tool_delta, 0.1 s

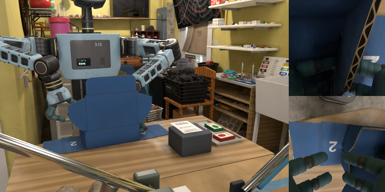R -294 317 892, 25 97 5, 84 -24 48, 21, tips 19 -21 109, 19 16 108, -19 16 108, -19 -16 108. L -56 420 966, 0 100 0, 92 0 38, 0, tips 19 7 105, 19 -6 105, -19 -6 105, -19 6 105. Base. Camera 1290, 0 24 97, 100 1 0

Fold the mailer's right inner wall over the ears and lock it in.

R514464496475514488515t500494502i500511503m500511503r500489504 L499500510500501500500t500488491i500518484m500518484r500482484 B500500500
